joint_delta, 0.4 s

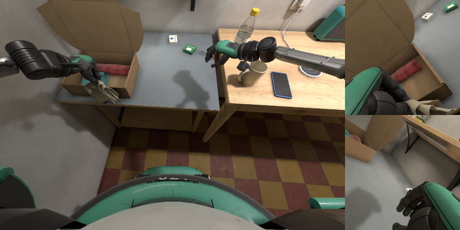R joints 81 54 -96 82 139 -19 -64, 621 -176 116, 26 29 -92, 62 68 39, 20, tips 15 29 124, 21 64 125, 4 64 125, -12 65 122, -27 67 110. L joints 115 82 -124 125 47 -46 57, 481 292 151, 6 0 -100, -100 6 -6, 0, tips 11 -41 125, 19 -52 126, 3 -52 126, -12 -47 122, -27 -48 110. Torso joints 233. Base. Head 0 55. Camera 128 0 543, 46 0 -89, 0 -100 0

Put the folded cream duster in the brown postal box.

Rt500500500i500500500m500500500r500500500l500500500 L479462500454493529515500t507470486i501517493m501509495l500500500 B500500500
